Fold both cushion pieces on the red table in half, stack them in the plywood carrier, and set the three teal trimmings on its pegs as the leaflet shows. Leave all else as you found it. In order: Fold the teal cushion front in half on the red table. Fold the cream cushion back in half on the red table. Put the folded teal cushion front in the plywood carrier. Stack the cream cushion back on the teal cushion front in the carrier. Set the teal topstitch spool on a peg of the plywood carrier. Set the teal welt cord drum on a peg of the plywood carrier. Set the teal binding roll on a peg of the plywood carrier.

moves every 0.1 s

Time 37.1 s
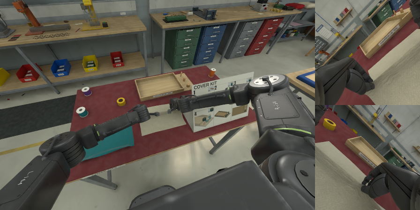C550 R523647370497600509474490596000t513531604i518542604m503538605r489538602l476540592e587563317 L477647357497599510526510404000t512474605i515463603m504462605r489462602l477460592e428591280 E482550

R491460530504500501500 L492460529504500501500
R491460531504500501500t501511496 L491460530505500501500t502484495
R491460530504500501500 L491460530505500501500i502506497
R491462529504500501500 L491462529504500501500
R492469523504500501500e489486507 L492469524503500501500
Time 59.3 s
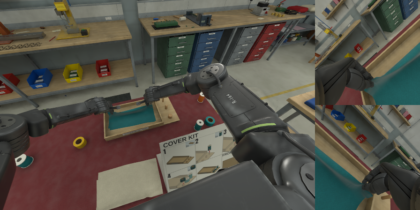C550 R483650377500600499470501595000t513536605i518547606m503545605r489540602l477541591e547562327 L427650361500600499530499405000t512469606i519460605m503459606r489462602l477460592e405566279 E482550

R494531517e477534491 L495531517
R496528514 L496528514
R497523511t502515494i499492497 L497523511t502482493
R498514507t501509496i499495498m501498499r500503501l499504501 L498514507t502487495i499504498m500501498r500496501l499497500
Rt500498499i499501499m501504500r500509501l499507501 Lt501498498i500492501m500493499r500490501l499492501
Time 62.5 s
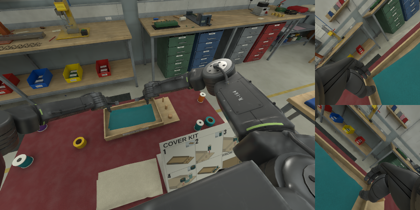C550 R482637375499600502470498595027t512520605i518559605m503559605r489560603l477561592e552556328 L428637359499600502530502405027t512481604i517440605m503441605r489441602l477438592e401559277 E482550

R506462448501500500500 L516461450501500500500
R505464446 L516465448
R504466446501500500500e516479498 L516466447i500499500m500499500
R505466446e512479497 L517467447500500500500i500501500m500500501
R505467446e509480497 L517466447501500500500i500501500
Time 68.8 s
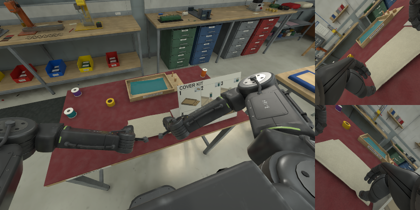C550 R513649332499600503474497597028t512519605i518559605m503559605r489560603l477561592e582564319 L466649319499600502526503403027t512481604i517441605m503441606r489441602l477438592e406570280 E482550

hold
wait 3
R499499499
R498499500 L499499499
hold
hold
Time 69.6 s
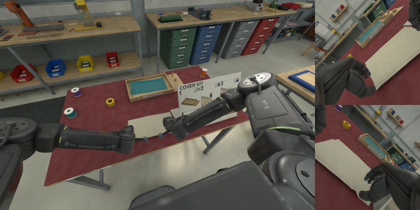C550 R513649332499600503474497597028t512519605i518559605m503559605r489560603l477561592e582564320 L466649319499600503526503403027t512481604i517441605m503441606r489441602l477438592e407570280 E482550

L499500499
hold
hold
R498510503e497510499 L500510504
R497521506501500500500e496520497 L501520508501500500500
R497530508 L502529510
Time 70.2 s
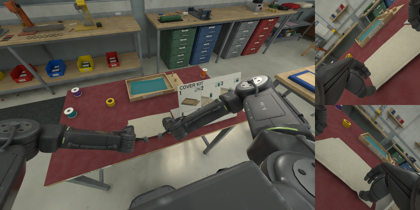C550 R512653334499600503474497597028t512519605i518559605m503559605r489560603l477561592e581567319 L466653321499600503526503403027t512481604i517441605m503441606r489441602l477438592e408572280 E482550

R498533507 L502533509501501500500
R499531504 L501531506
R499526501 L500526502
R499517499 L500517499
hold
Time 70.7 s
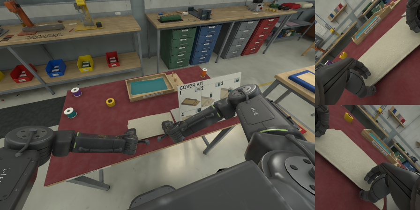C550 R512664335499600503474497597028t512519605i518559605m503559605r489560603l477561592e578575318 L466664323499600503525503403027t512481604i517441605m503441606r489441602l477438592e412580279 E482550

hold
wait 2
R500500499 L500501499
R500502499 L500503499
R500503499 L500505499
R500504500 L499506499
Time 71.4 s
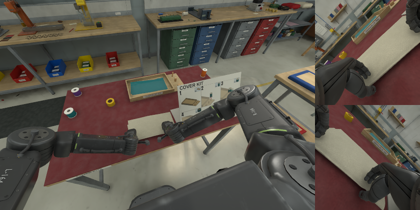C550 R512665336499600504474496597028t512519604i518559605m503559605r489560603l477561592e578576318 L466665324499600504525504403027t512481604i517441605m503441606r489441602l477438592e412581279 E482550

R500504499 L499507499
R500505500
Rt500505500i500495500m500495500r501494500l500495500 Lt500496501i500504501m500505500r500504500l500505500
L499506500
Ri500495500m500495500r500494500l500495500 Li500505500m500506500r500504500l500505500
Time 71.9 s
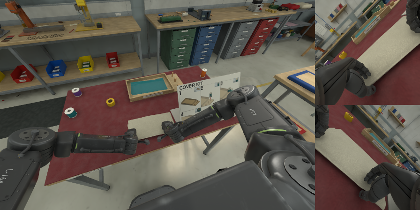C550 R511665337499600503474496597024t512520605i518556605m503557605r490556603l477558592e577576319 L466665325499600504525504403025t512480605i517442606m503443606r489443602l477442592e412581280 E482550

R500505500t501505500i500495500m500494500r500494500l500495500 L499506500t501494500i500508500m500506500r500504500l500505500
Rt501506500i500495500m500495500r500494500l500495500 Lt501493499i500509499m500506499r500504500l500505500
Ri500494500m500494500r500494500l500495500 L499506500t501493499i500508499m500506499r500504500l500505500
Rt501507500i500494500m500494500r500494499l500495500 L499505499t501492500i500504499m500506500r500504500l500505500
R500505500t501509499i500494499m500494499r500494499l500494500 Lt500494500r500504500l500505500
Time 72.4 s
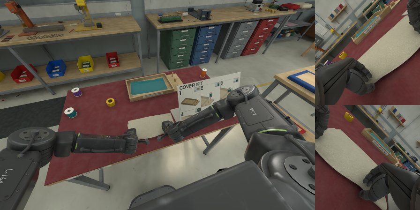C550 R511665337499600503474497597018t512520605i518550606m503550606r490547603l477551592e577576319 L466665325499600504525504403012t513474605i518448606m503452605r489449602l476449592e412581280 E482550

Rt501510499i500493499m500494499r500494500l500494500 L500506497t500495500m500505500r500504500l501505500
Rt501511499i500494500m500494500r500495500l500494500 Lt500493499m500506499r500504500l501505500
Rt501511499i500495500m500495500r500495500l501494500 Lr500504500l500505500
R500504501t501512499i500495499m500495500l501495500 Lt500493500m500501500r500505500l500505500
Rt501512498i500495498m500494499 Lr500505500l500505500
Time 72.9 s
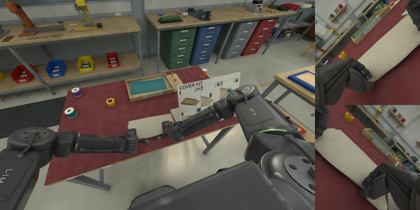C550 R511665337499600503474497597005t512525606i518542605m503543606r489539602l477542592e577576320 L466665325499600504525504403006t512471605i517449606m503456606r489455602l477457592e412581280 E482550

R500505500t501512499m500498500 Lt500492499r500505500
Rt501511498m501497499r500499500 L498505500t500490499r500505500
R501506499t502521493i499494497m501495497 Li500502499m501502499r500501500l500499500
Rt504530488i498488495m501491496 Lt501484494i500507498m501505498l500498500
Rt504532486i498487494m501490495 L498506501t502474490i500513496m501509497r500501500l500499500
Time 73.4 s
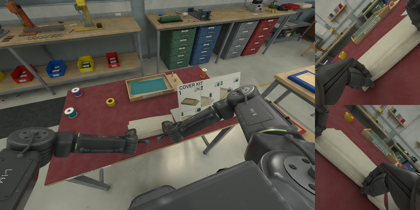C550 R511665337499600504474496597000t513530605i518540605m503542606r490538602l477540592e577576319 L466665324499600503525503403001t512467606i517452605m503456605r489460602l477459592e412581280 E482550

R500505500 Lt503469486i499514495m501509496
Ll500501500
Lm500508496
hold
Li500512495
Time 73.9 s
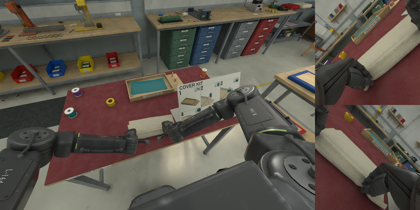C550 R511665337499600504474496597000t513530605i518539605m507541605r489538602l477540592e577576319 L466665325499600504525504403000t512465606i517454605m503457605r489461602l477459592e412581280 E482550

hold
hold
R500496501t503526489i498489495m497493497 L498495502t503474489i499510496m501507497
R499486503t502524490i499490495 L498485504t502477490i499509496m501506497
R498472504t502522491i498491496m498494497 L498472505t502479491i499508497m501505498
R497461504t502521492m501494497e508478503 L498462504t502480492i500508497e490476504
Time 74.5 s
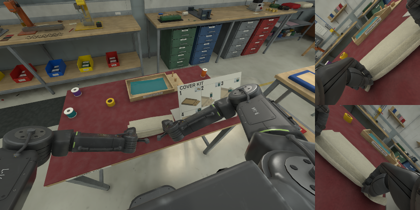C550 R511661336499600503474497597000t511531605i515540604m502540605r489538602l477540592e579574318 L466661324499600503525503403000t513464605i517454605m503458605r489461602l477460592e411579278 E482550

R494456502t504520492e506475505 L495456502t502481492e489472504
R490455502t504519493e502475506 L491455501500499500500t501482493e485470501
R483453501500499500500e496476508 L483453499i499507497e479469495
R475451499500498500500i502491496e490476510 L476450496500498500500e473466489
R469449496t503518493e483477511 L470449493501498500500e469464484
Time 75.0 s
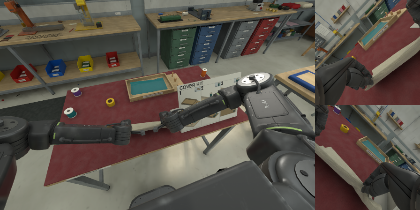C550 R506642338499600504473496596000t511531605i516540605m504540606r489538602l477540592e579563321 L461642325499600504526504404000t513464605i517453605m503458605r489461602l477460592e403566278 E482550

R465448494501498500500m500494497e478477512 L467448491501497500500t501483493e469465480
R464448493501497500500i497494497e474474512 L466449490i500507498e469465476
R464449493501497500500t502518494e468464513 L465449490500498500500m501504498e471460475
R466451494501497500500 L467451490500498501500e476456474
R469456494e465450507 L470456491500498501500e479460475
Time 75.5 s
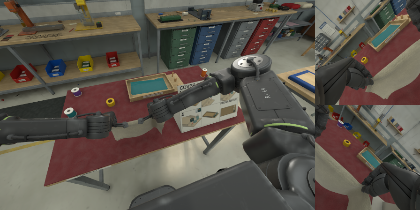C550 R491620336499600505470495595000t511532605i518540605m503540606r489538602l477540592e569551326 L447620322499600505530505405000t513464605i518453605m503458605r489461602l477460592e390550268 E482550

R477466496e471455503 L477466493500498500500e485472479
R485476497500499500500e477464500 L485477495t501483494
R492487498e488482499 L492488497500499500500
Re496492500
hold
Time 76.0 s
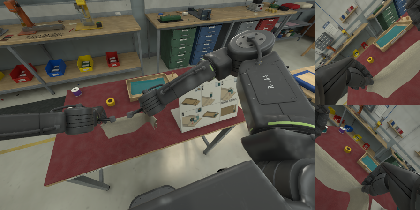C550 R485610335499600505468495595000t511532605i517541605m503540606r489538602l477540592e561538327 L441611320499600505531505405000t514464605i518453605m504457605r489461602l477460592e386542261 E482550

hold
hold
hold
hold
hold
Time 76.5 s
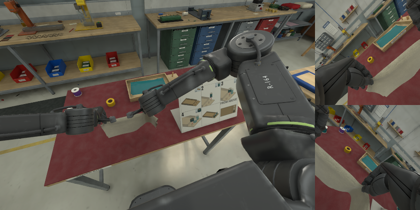C550 R484611335498600505468495595000t511532605i517541605m503540606r489538602l477540592e561538326 L441611320499600505532505405000t514464605i518453605m504457605r489461602l477460592e386542261 E482550

R501500499 L501499499
hold
hold
R501500499
hold
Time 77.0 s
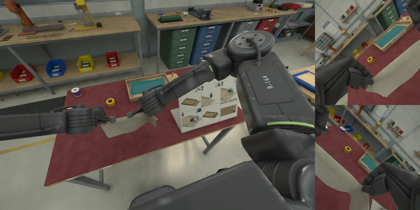C550 R485611335498600505468495595000t511532605i517541605m503540606r489538602l477540592e561538326 L441611320499600505532505405000t514464605i518453605m504457605r489461602l477460592e386542261 E482550

hold
hold
hold
hold
B503498500
B511493500
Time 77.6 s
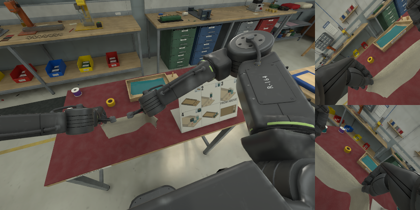C550 R485611335499600505468495595000t511532605i517541605m503540606r489538602l477540592e561538327 L441611320499600505532505405000t514464605i518453605m504457605r489461602l477460592e386542262 E482550

B520487500
B528481500
B535475499
B542471499
B547468499
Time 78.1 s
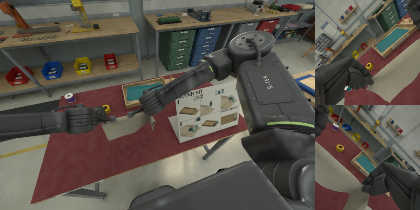C550 R485611336499600505468495595000t511532605i517541605m503540606r489538602l477540592e561538327 L441611321499600505532505405000t514464605i518453605m504457605r489461602l477460592e386542262 E482550

B550466499
B551465499
B552465499
B551465499
B548467500
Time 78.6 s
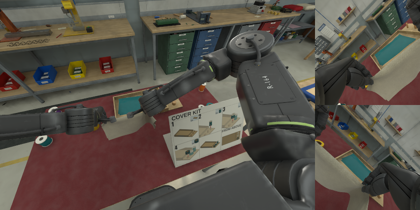C550 R485611335499600505468495595000t511532605i517541605m503540606r489538602l477540592e561538326 L441611320499600505532505405000t514464605i518453605m504457605r489461602l477460592e386542261 E482550

B544470500
B539473499
B532478499
B524484500
B516489500
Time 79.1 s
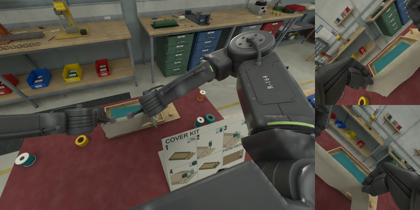C550 R485611334498600504468495595000t511532605i517541605m503540606r489538602l477540592e560538325 L441611319498600504532505405000t514464605i518453605m504457605r489461602l477460592e385542260 E482550

B508495500
hold
hold
hold
hold
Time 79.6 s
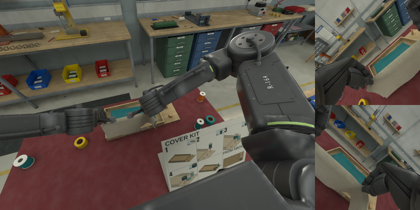C550 R485611335499600505468495595000t511532605i517541605m503540606r489538602l477540592e561538327 L441611320499600505532505405000t514464605i518453605m504457605r489461602l477460592e386542262 E482550

hold
hold
hold
hold
hold
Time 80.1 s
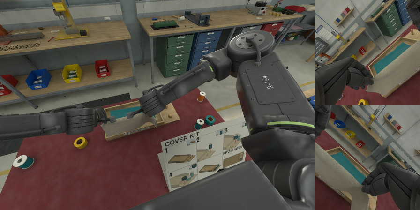C550 R485611335498600505468495595000t511532605i517541605m503540606r489538602l477540592e561538326 L441611320499600505532505405000t514464605i518453605m504457605r489461602l477460592e386542261 E482550

hold
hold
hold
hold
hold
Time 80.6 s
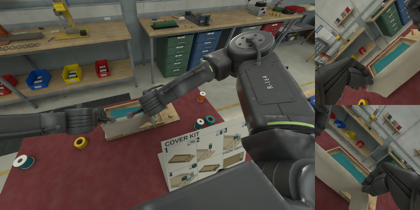C550 R485611335498600505468495595000t511532605i517541605m503540606r489538602l477540592e561538326 L441611320499600505532505405000t514464605i518453605m504457605r489461602l477460592e386542261 E482550

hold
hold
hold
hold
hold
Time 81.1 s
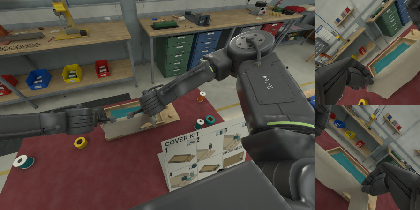C550 R485611335498600505468495595000t511532605i517541605m503540606r489538602l477540592e561538326 L441611320499600505532505405000t514464605i518453605m504457605r489461602l477460592e386542261 E482550

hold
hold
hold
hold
R502510499 L502510499
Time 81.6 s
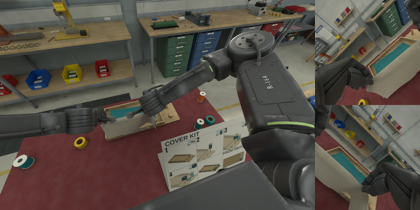C550 R485611335498600505468495595000t511532605i517541605m503540606r489538602l477540592e561538326 L441611320499600505532505405000t514464605i518453605m504457605r489461602l477460592e386542261 E482550

R502521501 L503521499
R501534507 L502535505
R499541516e492525503 L500541512e508523515
R495538526499500500500e490521503 L496538524499500500500
R491531535e487517503 L491531534
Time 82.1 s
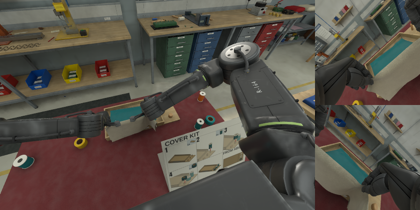C550 R484624340499600504469496595000t511532605i517541605m503540606r489538602l477540592e559546328 L441624324498600504532504405000t514464605i518453605m504457605r489461602l477460592e389549266 E482550

R487522542499500500500e485512502 L487523541498500499500
R486518544499500500500 L485518544
R486517545499500500500 L485517544499500499500
R486518544499500500500 L486517544
R486520542499500500500 L486520542500500500500
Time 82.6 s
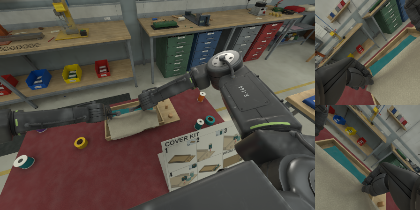C550 R479634358500600502469498595000t511532605i517541605m503540606r489538602l477540592e552552328 L435634342500600501532501405000t514464605i518453605m504457605r489461602l477460592e394554272 E482550

R487523539499500500500e473517499 L487523540500500500500
R488526536 L488526536499500500500e524519519
R489527533500500500500 L490528532e525519517
R490528528 L491529528e526521516
R492528525 L492529524
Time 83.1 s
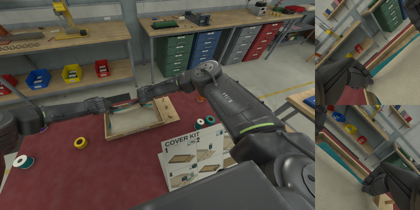C550 R473645373501600500468501595000t511532605i517541605m503541606r489538602l477540592e541560327 L430645357500600499532499405000t514464605i518453605m504457605r489461602l477460592e404562279 E482550

R493529521e477536490 L493529521
R494529519e476538488 L494529519
R495527516 L495526517
R496523513m501495497 L496522513
R497514508t503511496i500496498m500499498r500504500l499503500 L498513508t500490496i500504498m500501499r500496500l499497500
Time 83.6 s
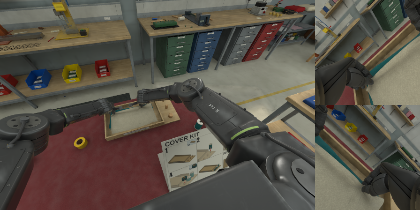C550 R471657381500600500469501595000t511532605i517541605m503541606r489538602l477540592e531573322 L427657365500600499531499405000t514464605i518453605m504457605r489461602l477460592e414572283 E482550

Rt502501498i500505500m500507499r499511500l497510501 Lt499502498i500498499m500495499r500491500l499492501
Rt502494499i500512500m500511500r500512501l500513500 Lt499510499i500495500m500490500r499485501l499487501
Rt502492500i500512500m501511500r500508500l500512500 Lt499511499i500494500m500490500r500489500l500490500
Ri500509500r501507500 Ll501495499
Rt500497501i500503501m500503500l501503499 Li500498500m500498500l501496499
